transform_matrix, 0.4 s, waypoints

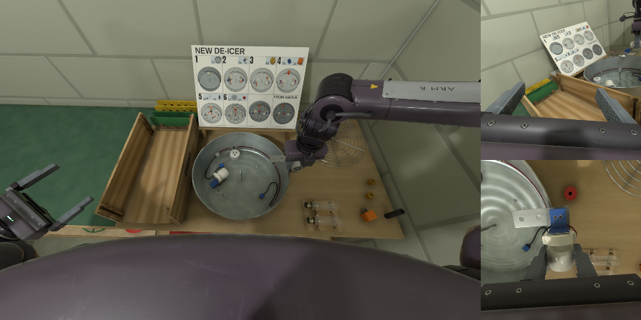R 419 -174 162, 4 -1 -100, 11 -99 2, 38. L 284 435 268, 82 -57 -7, -56 -75 -34, 110. Base. Camera 121 3 683, 51 2 -86, 3 -100 0
right matrix: 0.993 0.112 0.044 0.419 0.112 -0.994 -0.011 -0.174 0.043 0.016 -0.999 0.162; gripper: 0.038
left matrix: -0.145 -0.559 0.816 0.284 -0.321 -0.754 -0.573 0.435 0.936 -0.345 -0.070 0.268; gripper: 0.110
base: 0.000 0.000 0.000

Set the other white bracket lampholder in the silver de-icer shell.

right matrix: 0.879 -0.472 0.064 0.403 -0.469 -0.882 -0.057 -0.081 0.084 0.020 -0.996 0.156; gripper: 0.000
left matrix: -0.145 -0.559 0.816 0.284 -0.321 -0.753 -0.574 0.435 0.936 -0.346 -0.070 0.268
